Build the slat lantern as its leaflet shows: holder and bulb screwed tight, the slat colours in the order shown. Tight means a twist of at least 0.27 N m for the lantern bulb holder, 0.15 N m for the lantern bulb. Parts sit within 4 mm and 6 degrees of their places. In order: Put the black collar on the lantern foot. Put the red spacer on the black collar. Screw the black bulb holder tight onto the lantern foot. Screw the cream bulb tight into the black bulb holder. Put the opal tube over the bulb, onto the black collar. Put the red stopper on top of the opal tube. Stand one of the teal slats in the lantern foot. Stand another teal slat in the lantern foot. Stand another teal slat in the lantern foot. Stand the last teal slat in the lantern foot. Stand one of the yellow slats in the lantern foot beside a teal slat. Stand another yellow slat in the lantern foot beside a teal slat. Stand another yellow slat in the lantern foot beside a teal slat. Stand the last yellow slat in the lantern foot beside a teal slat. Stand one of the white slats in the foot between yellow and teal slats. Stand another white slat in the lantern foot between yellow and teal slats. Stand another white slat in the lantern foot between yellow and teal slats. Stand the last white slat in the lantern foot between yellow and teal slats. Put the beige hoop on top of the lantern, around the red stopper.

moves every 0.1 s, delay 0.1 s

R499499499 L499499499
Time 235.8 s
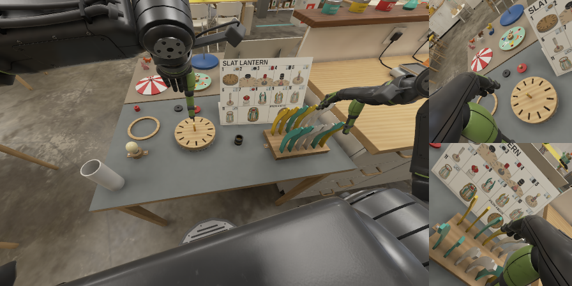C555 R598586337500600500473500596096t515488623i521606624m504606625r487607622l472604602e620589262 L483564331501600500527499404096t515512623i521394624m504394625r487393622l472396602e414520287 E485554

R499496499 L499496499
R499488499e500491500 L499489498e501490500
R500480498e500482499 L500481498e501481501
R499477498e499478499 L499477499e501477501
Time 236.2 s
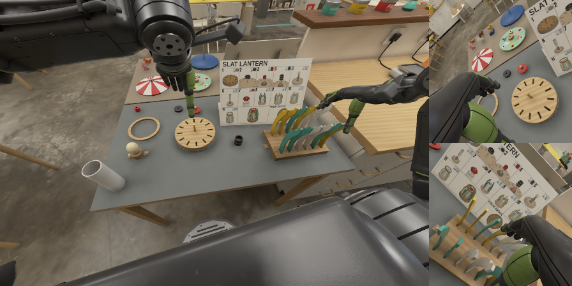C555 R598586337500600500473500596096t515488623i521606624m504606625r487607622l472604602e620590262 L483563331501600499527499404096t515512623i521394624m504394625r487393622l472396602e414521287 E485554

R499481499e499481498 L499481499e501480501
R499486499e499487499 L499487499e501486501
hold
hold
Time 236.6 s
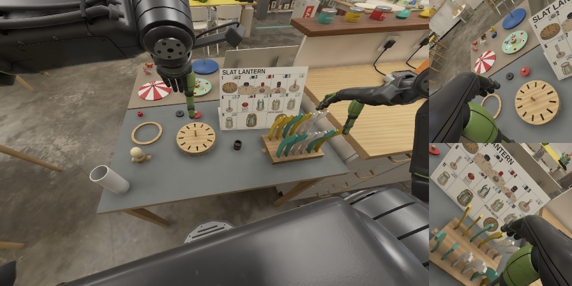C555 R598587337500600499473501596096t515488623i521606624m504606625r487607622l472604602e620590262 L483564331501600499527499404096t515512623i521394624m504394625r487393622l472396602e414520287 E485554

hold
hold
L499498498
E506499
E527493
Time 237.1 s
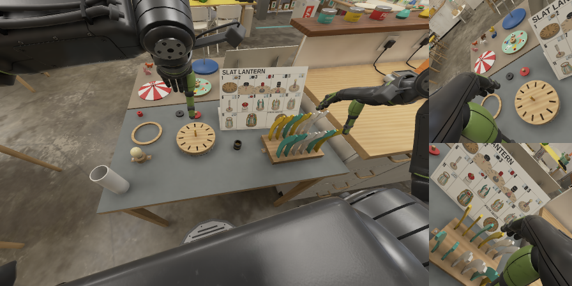C555 R598587337500600500473500596096t515488623i521606624m504606625r487607622l472604602e620589262 L483564331501600499527499404096t515512623i521394624m504394625r487393622l472396602e414520287 E485554

E558485
E587478
E603474
E598475
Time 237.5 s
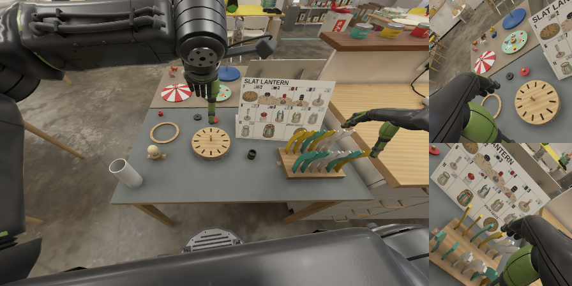C552 R617588315500600500493500600096t515488623i521606624m504606625r487607622l472604602e624590237 L503565331500600499508499400096t515512623i521394624m504394625r487393622l472396602e426521302 E496551

E573481
hold
hold
hold
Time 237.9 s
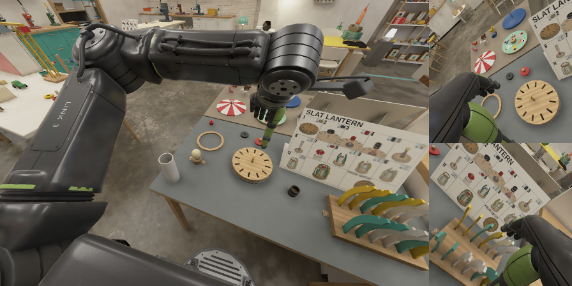C547 R639589269500600500527500596096t515488623i521606624m504606625r487607622l472604602e618592193 L537567323500600499473499404096t515512623i521394624m504394625r487393622l472396602e456523322 E516546

hold
hold
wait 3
Li501500500r500508501l500501501
Li502500500m501500500r500538496l502520507
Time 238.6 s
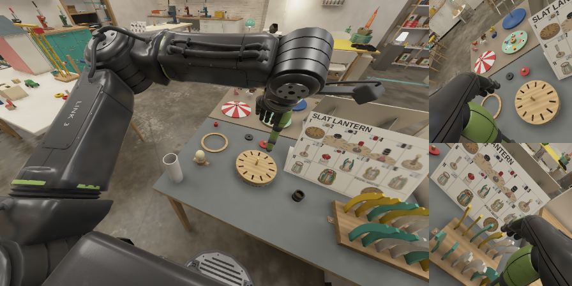C546 R639589266500600500529500596096t515488623i521606624m504606625r487607622l472604602e618592191 L539567323500600499471499404096t515512623i521394624m504394625r487393622l472396602e457523323 E517546

Lm502500500r502563471l505552498
Li502500500r502554450l507563471
Lr502528451l505542452
Lr501505472
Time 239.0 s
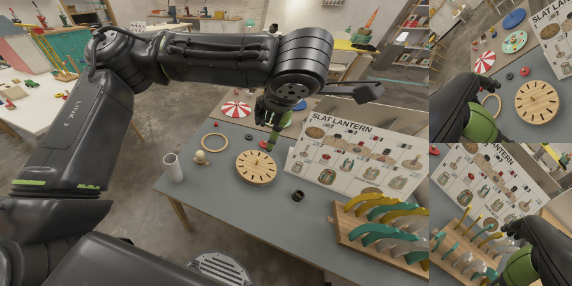C546 R639589266500600500529500596096t515488623i521606624m504606625r487607622l472604602e618592191 L539567323500600499471499404096t515512623i523395624m506394625r489459584l478457590e457523323 E517546

Ll500500482
Lr500499497
R497496500 L497502503t500489501i500515501m500512500r500500499l501500498
R493493503500501500500 L494508509t500488501r500500499
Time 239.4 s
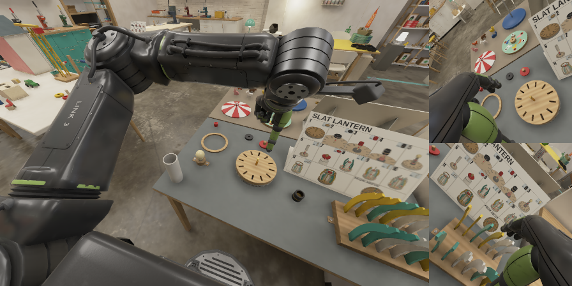C546 R639589266500600500529500596096t515488623i521606624m504606625r487607622l472604602e617592191 L539567323500600499471499404096t515512623i524395624m506394625r490460567l478462561e457523323 E517546

R486487506500503500500 L490518518500499500500t500487501i500513500m500512500
R480481509500504500500 L485527528t500489500i500503500m500511500
R477477511500505499500 L482533534500498500500t500494500i500505500m500505500
R476476512500505499500 L481535536t500495500i500504500m500505500
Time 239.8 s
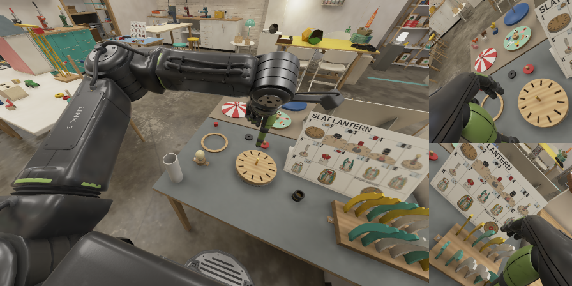C546 R632582270500600499535500594096t515488623i521606624m504606625r487607622l472604602e622586193 L534578334500600499473499404069t515495624i524411626m506412625r490460566l479461560e450531327 E517546

R476476511501505500500 L482536536501498499500t500497500i500502500m500501500
R476476511501505501500 L482536536501498499500t500489500i500504500m500505499r500500498l500500498e482521504
R476476511500505501500 L482535536501498500500t500497500i500502500m500502500r500500499l500500499
R476476511500505500500 L482535536t500501500i500500499r500500501
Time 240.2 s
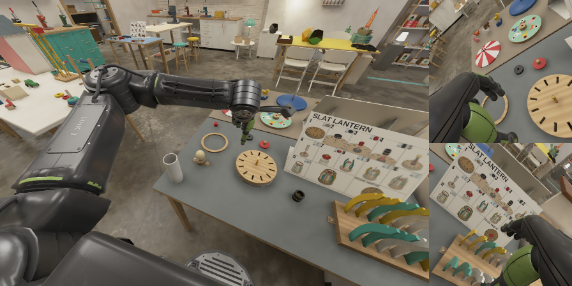C546 R624574274500600500541500591096t515488623i521606624m504606625r487607622l472604602e626576195 L528592348500600499475499403059t515489624i524415626m506415625r490460565l479461559e444539328 E517546

R476476511501505500500 L482536536500498500500i500498500r500500501l500500501
R475476512501505500500 L481535537
R475477511500505500500 L481535537501498500500e491518500
R476477511500505500500 L481535537e495518500
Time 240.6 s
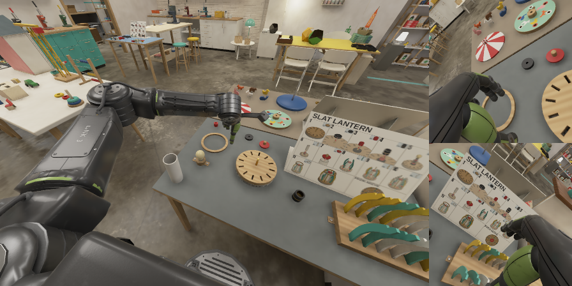C546 R613563280500600500549500587096t515488623i521606624m504606625r487607622l472604602e630550198 L519610367500600499478499403062t515492624i524414625m506414625r490460566l478461560e438550329 E517546

R479480509501504500500 L483535536501498499500e497518500
R484485507 L483534535501498499500
R491490504500501501500 L485528530
R496495501 L489520521501499500500
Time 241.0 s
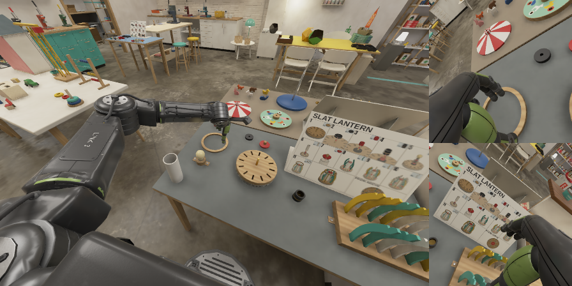C546 R606556283500600500553500585096t515488623i521606624m504606625r487607622l472604602e629536200 L513625381500600499480499402063t515492624i524414625m506414625r490460566l478461560e437558329 E517546

L494511512
L498503504
hold
hold
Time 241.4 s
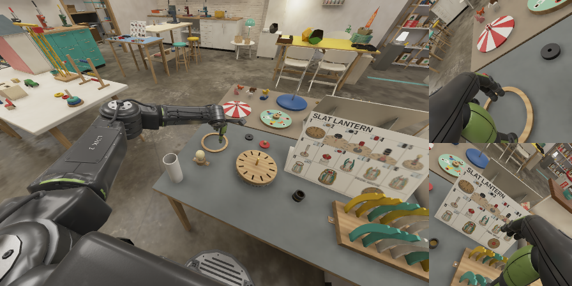C546 R606556283500600500553500585096t515488623i521606624m504606625r487607622l472604602e629536200 L511628385500600500480500402063t515492624i524414625m506414625r490460566l478461560e438560329 E517546

hold
hold
R499498499
R498497499 L498498499
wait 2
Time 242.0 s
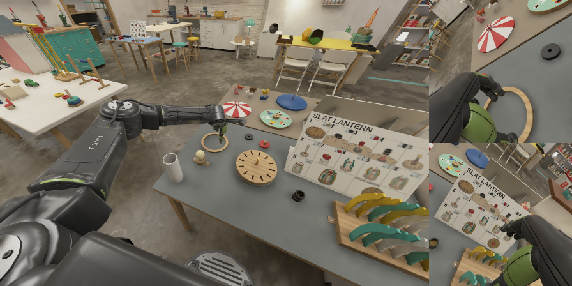C546 R606556283500600500553500585096t515488623i521606624m504606625r487607622l472604602e629535200 L511628385500600500480500402063t515492624i524414625m506414625r490460566l478461560e438560329 E517546

hold
B503499499
B512495494
B525489488
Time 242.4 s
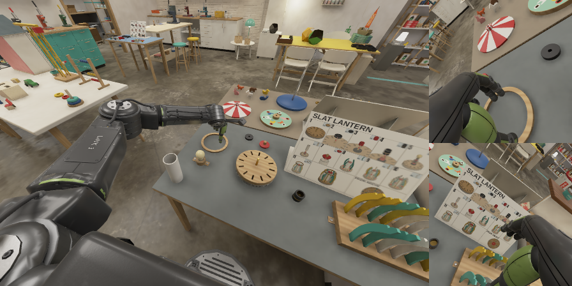C546 R606555283500600500553500585096t515488623i521606624m504606625r487607622l472604602e629535200 L511628385500600500480500402063t515492624i524414625m506414625r490460566l478461560e438559329 E517546

B537484484
B545481481
B548479479
B546479479
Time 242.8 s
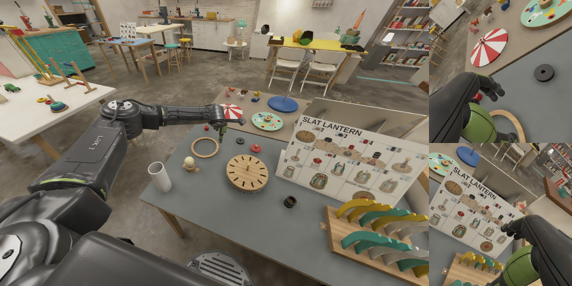C546 R606555284500600500553500585096t515488623i521606624m504606625r487607622l472604602e630535201 L512628385500600500480500402063t515492624i524414625m506414625r490460566l478461560e439560330 E517546

B540482482
R496497493501500499500 B530487486
R494496494 B518493491
hold
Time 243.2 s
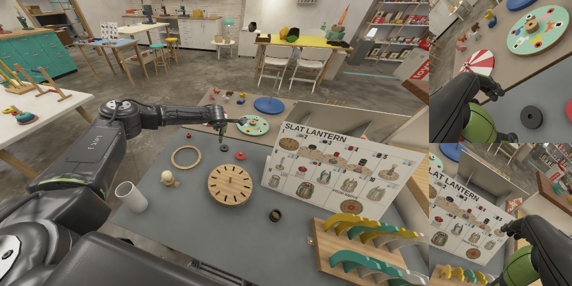C547 R605556282500600500553500585096t515488623i521606624m504606625r487607622l472604602e627536198 L510628384500600500480500402063t515492624i524414625m506414625r490460566l478461560e435559327 E517546

hold
hold
R501500501
hold
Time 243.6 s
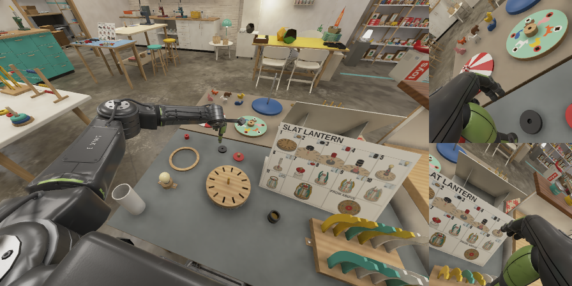C546 R605555282501600501553499585096t515488623i521606624m504606625r487607622l472604602e629535200 L511627385500600500480500402063t515492624i524414625m506414625r490460566l478461560e437559329 E517546

hold
hold
hold
hold
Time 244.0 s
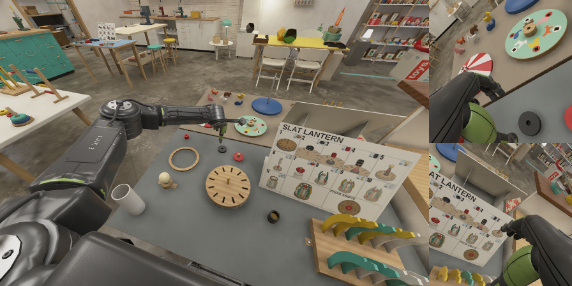C546 R606556283500600500553500585096t515488623i521606624m504606625r487607622l472604602e628535200 L511628385500600500480500402063t515492624i524414625m506414625r490460566l478461560e437559328 E517546

hold
L500507499
L501517498
L502527497
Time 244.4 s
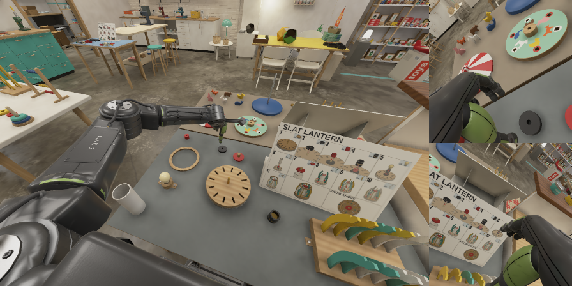C546 R606555283500600500553500585096t515488623i521606624m504606625r487607622l472604602e629535200 L511629385500600500480500402063t515492624i524414625m506414625r490460566l478461560e438560329 E517546

L502532497
L502527497
L501518498
L500508499
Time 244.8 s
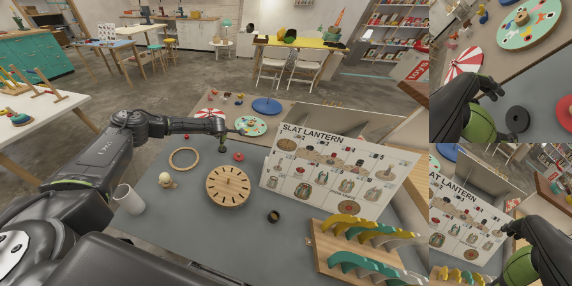C546 R606556283500600500553500585096t515488623i521606624m504606625r487607622l472604602e629535200 L513642383500600500480500402063t515492624i524414625m506414625r490460566l478461560e441567328 E517546

hold
hold
hold
L498502500
L498507501e504502500
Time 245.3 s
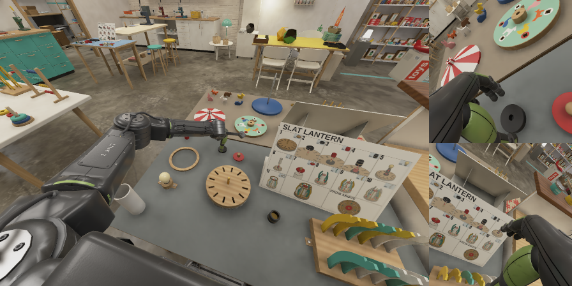C546 R606556283500600500553500585096t515488623i521606624m504606625r487607622l472604602e629535200 L513644383500600500480500402063t515492624i524414625m506414625r490460566l478461560e441569328 E517546

L499513501e507504500
L499515500
L499513499
L498508500t500495500i500505500m500505500
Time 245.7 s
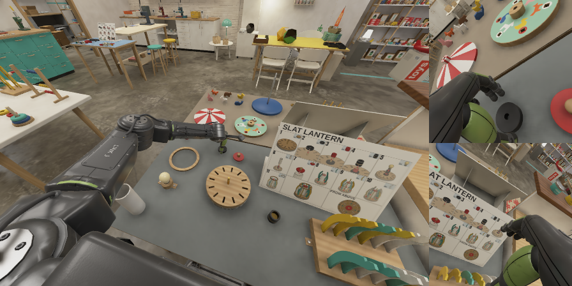C546 R606556283500600500553500585096t515488623i521606624m504606625r487607622l472604602e629535200 L513649384500600500480500402063t515492624i524414625m506414625r490460566l478461560e443571328 E517546

hold
L498502499500499500500i500505500m500505500
Li500505500m501505500
L499502500501500500500t500495500i500505500m500505500
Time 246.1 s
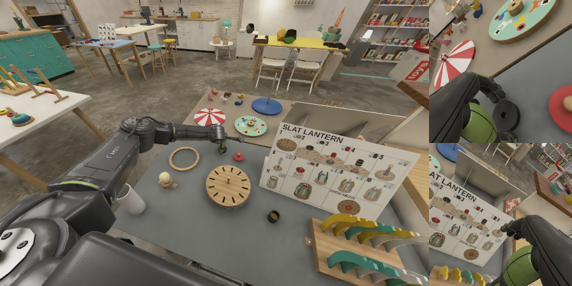C546 R606555283500600500553500585096t515488623i521606624m504606625r487607622l472604602e629535200 L513651384500600500481500402057t515491624i524419625m506419625r490460566l478461560e444572328 E517546

Li500505500m500505500
Lt501500500i500505500m500505500
Lt501500500i500505500m500505500
Li500505500m500505500
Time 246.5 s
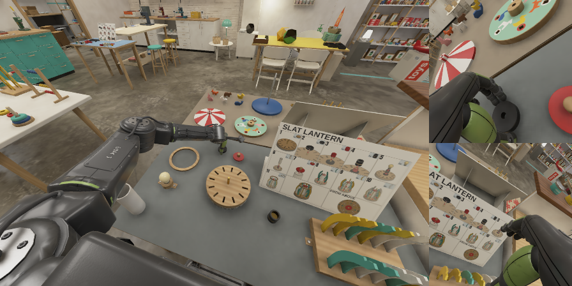C546 R606556283500600500553500585096t515488623i521606624m504606625r487607622l472604602e629535201 L513651384500600500481500402051t514491624i524424626m506425625r490460566l478461560e444572328 E517546

Li500505500m500505500
Li500506500m500505500
Li500506500m500505500
Li500506500m500505500
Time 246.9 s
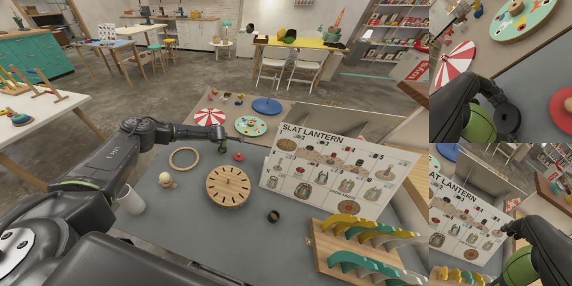C546 R606556283500600500553500585096t515488623i521606624m504606625r487607622l472604602e629535200 L513651384500600500481500402047t514492624i524430626m506431625r490460566l478461560e444572328 E517546

Li500507500m500500499
Li500508499
Lt500494500i499504499m500502499
Lt501488500i499505498m500506499r500500498l501500499
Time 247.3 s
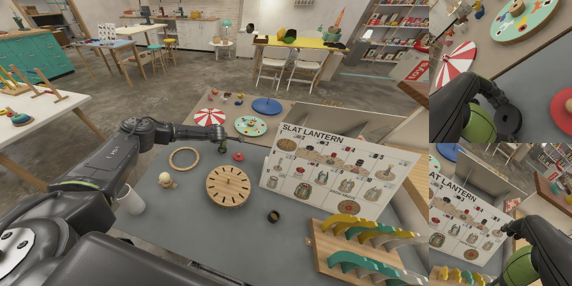C546 R606556283500600500553500585096t515488623i521606624m504606625r487607622l472604602e629535200 L513651385500600501481501402045t515493624i525433626m506432625r490460566l478461560e444572328 E517546

Lt501483499i498508498m500508499r500500497l501500497
L498501498t502481499i499509498m500507498
L498497496i499510498m500508498r500500497l501500497
L498490492r500500497l501499497
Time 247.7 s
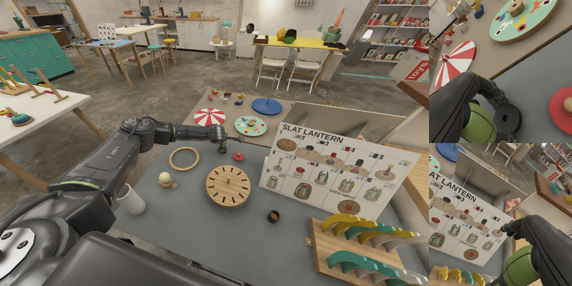C546 R606556283500600500553500585096t515488623i521606624m504606625r487607622l472604602e629535200 L513651384500600501481501402042t514491624i524433626m506434625r490460563l479461557e444572328 E517546

L498479481t501485499i498509498m500507498
L498470468499500500500t501487499i498507498m500506498r500500497l500500498
L498467458t501486499l500500498e482480501
L499467453t502484499i499508498m499507498r500499497l500500498
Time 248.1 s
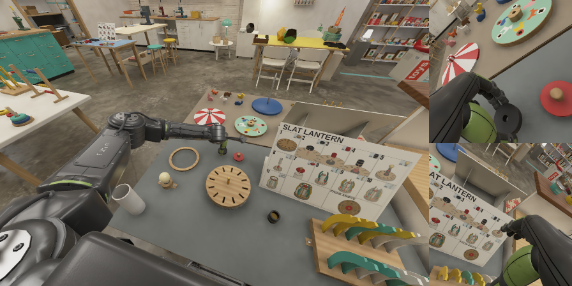C546 R606555283500600500553500585096t515488623i521606624m504606625r487607622l472604602e629535200 L512641374500600500481500402043t514492624i524434626m507434626r490460560l479461554e438568328 E517546

L501469450t502482498i499509497m499508497l500499498
L503471449r500499498
L504474448499501501500r500499498l500499499e501489501
L504477447l500499499e506488502
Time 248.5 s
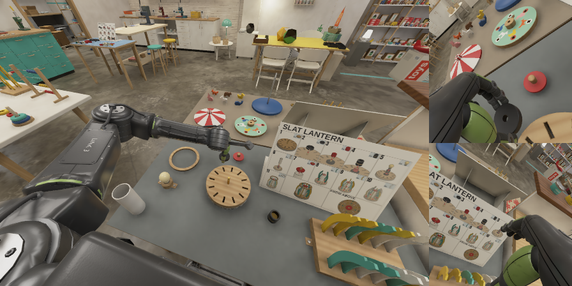C546 R606555283500600500553500585096t515488623i521606624m504606625r487607622l472604602e629535200 L513628353500600501481501402042t515491624i524434626m506435625r490459557l479460552e432561328 E517546

L504485447498500501500r499499499e510493503
L503494450e516501502
L502501462e513505502
L501504476r500498500l500499500
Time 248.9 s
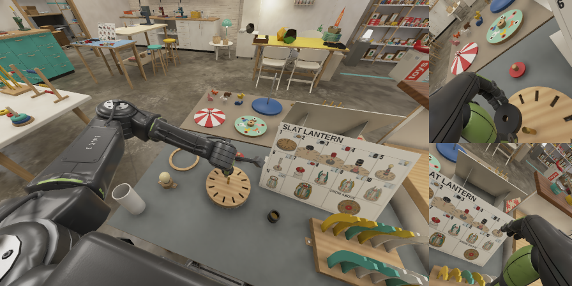C546 R606556283500600500553500585096t515488623i521606624m504606625r487607622l472604602e629536200 L515623332500600500480500402042t515491624i524434626m506435625r490458556l478459551e436560329 E517546

L498506487t501484499i499508498m500506497
Lt501487500i499507499m500505498
hold
Lt501486499
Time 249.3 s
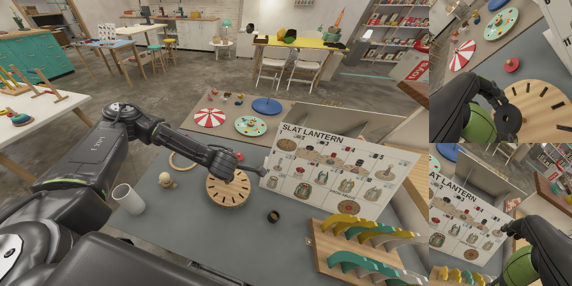C546 R606556283500600500553500585096t515488623i521606624m504606625r487607622l472604602e629535200 L515625327500600499480499402043t515492624i524434626m506435625r490457556l478458551e438561329 E517546

hold
L500501500
L501503501
L501504501
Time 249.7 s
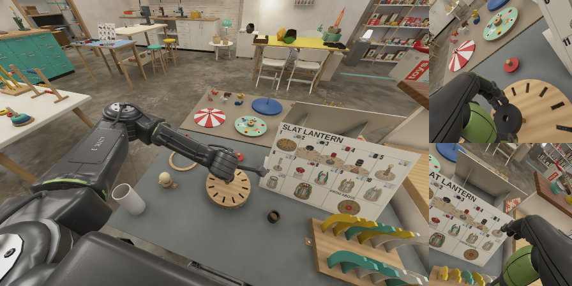C546 R606556283500600500553500585096t515488623i521606624m504606625r487607622l472604602e629535200 L515625327499600499480499402043t515492624i524433626m506434625r490457556l478458551e438561329 E517546

L501503501
L501503501
L501503501
L500503501
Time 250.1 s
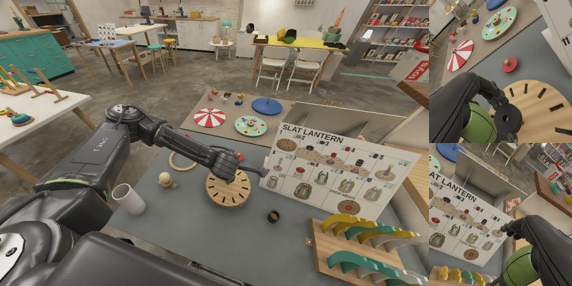C546 R606556283500600500553500585096t515488623i521606624m504606625r487607622l472604602e629535200 L516627328499600499480499402043t515492624i524433626m506434625r490457556l478458551e439562329 E517546

L499502500
L499502500
L499502499
L499502499
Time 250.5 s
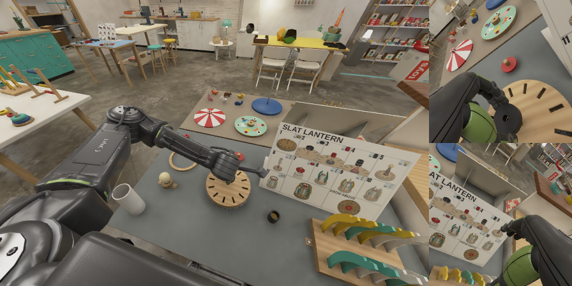C546 R606556283500600500553500585096t515488623i521606624m504606625r487607622l472604602e629535200 L516629328499600499480499402043t515492624i524434626m506435625r490457556l478458551e440563329 E517546

L499503499t500484499i499507498m500507498
L499503500t500486499m500506498
L499504499
L499504499t502486499
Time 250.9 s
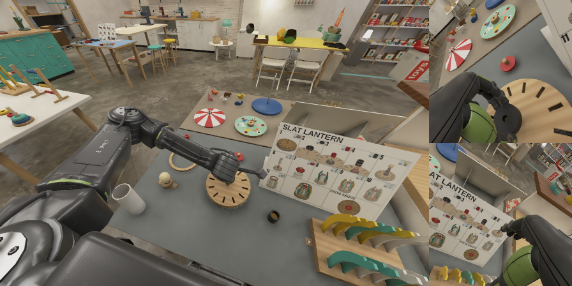C546 R606556283500600500553500585096t515488623i521606624m504606625r487607622l472604602e629535200 L516630328499600499480499402042t514492624i524434626m506435625r490457556l478458551e440564329 E517546

L499504499
L499504500
L499505499
L499505499
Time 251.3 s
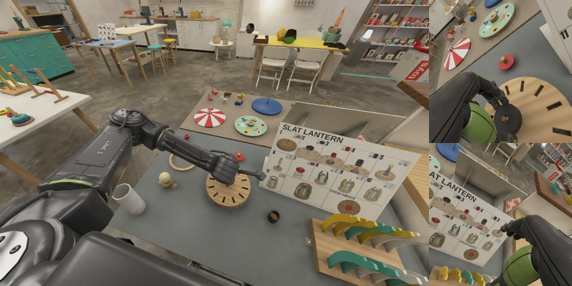C546 R606556283500600500553500585096t515488623i521606624m504606625r487607622l472604602e629535200 L516632328499600499480499402043t514492624i524434626m506435625r490457556l478458551e440566329 E517546

L499505499
L499505499
L499504499e503500500
L499504499
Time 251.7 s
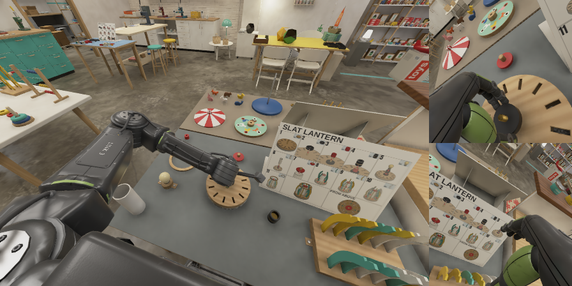C546 R606556283500600500553500585096t515488623i521606624m504606625r487607622l472604602e629535200 L516635328499600499480499402043t514492624i524434626m506435625r490457556l478458551e440567328 E517546

L499504499
L499505499
L499505499
L499505499
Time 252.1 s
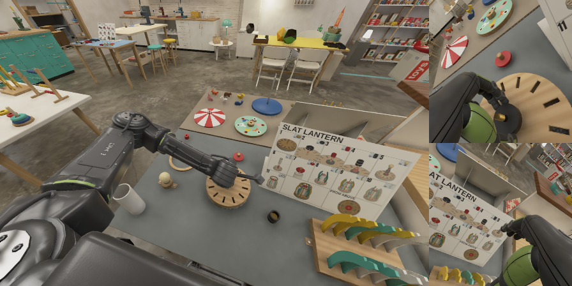C546 R606556283500600500553500585096t515488623i521606624m504606625r487607622l472604602e629535200 L516637328499600499480499402043t514492624i524434626m506435625r490457556l478458551e441568328 E517546

L499505499
L499505499
L499505499
L499505499
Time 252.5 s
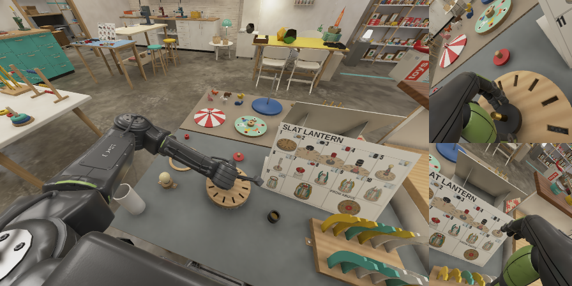C546 R606556283500600500553500585096t515488623i521606624m504606625r487607622l472604602e629535200 L516640328499600499480499402043t514492624i524434626m506435625r490457556l478458551e441569328 E517546

L499499499
Lt503484499m500507497
hold
hold
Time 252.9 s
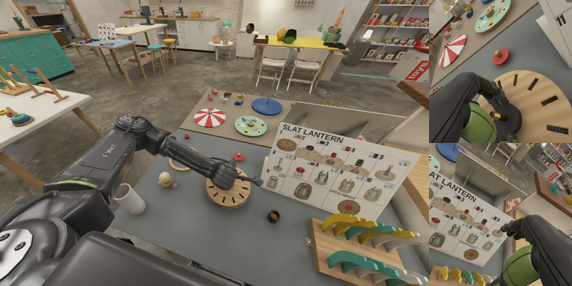C546 R606556283500600500553500585096t515488623i521606624m504606625r487607622l472604602e629535200 L516640328500600499480499402042t514492624i524434626m506435625r490457556l478458551e441570328 E517546

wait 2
Lt503485499
Lt501493500i499503499m500503499
Lt500501500i500499500m500499500
L499499499500499500500t500502500i500498500m500498500
Lt500504500i500496500m500496500
Lt500510500i500483500m500483500r500502502l500501502
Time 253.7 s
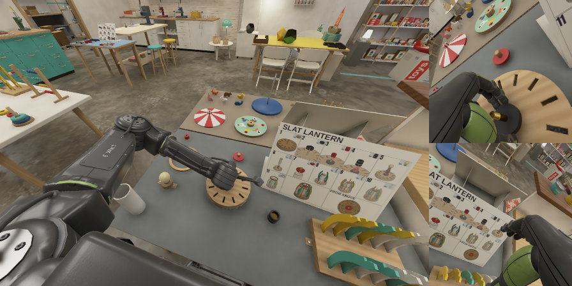C546 R606556283500600500553500585096t515488623i521606624m504606625r487607622l472604602e629535200 L516640328500600499481499402047t514494624i524431626m506432625r490457556l478458551e441570328 E517546

Lt501508500i499480499m500480500r500501503l500501503
Lt501501500m500486500r500502506l501502505
Lt501494500r500500504l501501503
Lt500492500i500500499r500500504l501502504
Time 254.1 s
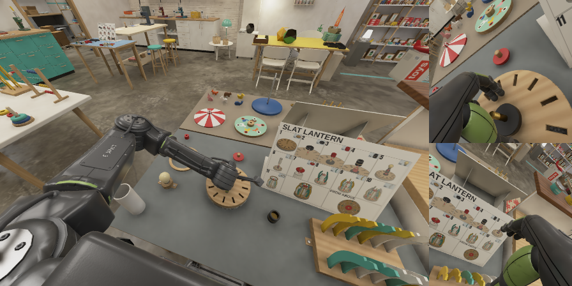C546 R606556283500600500553500585096t515488623i521606624m504606625r487607622l472604602e629535200 L516640328500600499481499402071t515500624i524412625m506414625r490459561l478460555e441570328 E517546

L498500500t500494500i500502500r500500502
Lr500500502l501501503
Lr500500502l500500502
Lr500500502
L499499500r500501501
